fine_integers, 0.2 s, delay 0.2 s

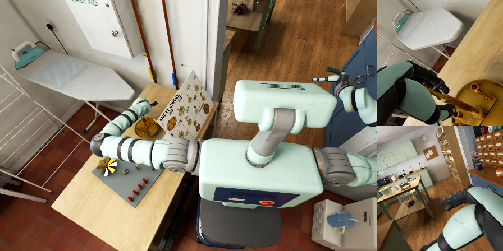R 435 -323 1302, 71 60 -37, 65 -76 3, 81, tips 13 -10 103, 18 89 104, 3 90 105. L 380 552 999, 1 -1 -100, -54 -84 0, 17, tips 13 -24 104, 20 -54 106, 6 -54 105. Base. Camera -234 143 1871, 54 11 -83, 11 -99 -6
43513,-32300,130164,-21815,-8314,-14984,8060,1260,-1033,10330,1784,8897,10428,338,8962,10529,37980,55176,99863,30097,-8820,122,1727,1319,-2443,10416,1969,-5446,10554,574,-5415,10548,0,0,0

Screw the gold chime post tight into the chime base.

43709,-32348,130087,-21810,-8321,-14985,8060,1258,-1031,10331,1784,8896,10429,337,8961,10529,38157,55126,99881,31415,1405,42,1744,1316,-2480,10411,1975,-5417,10531,575,-5433,10555,13,-2,-3
